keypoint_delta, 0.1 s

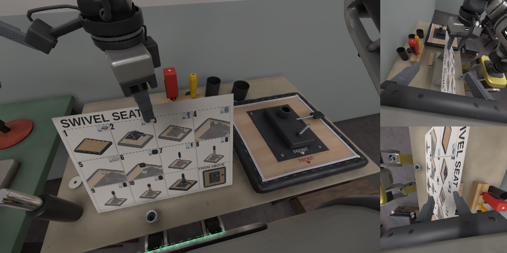R -93 205 212, 0 100 1, -47 -1 88, 46. L -285 121 231, 81 58 11, 14 0 -99, 110. Base. Head -12 52. Camera 1250, 0 79 61, 100 0 0

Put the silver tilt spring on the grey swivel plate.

R496543462503499500497500496
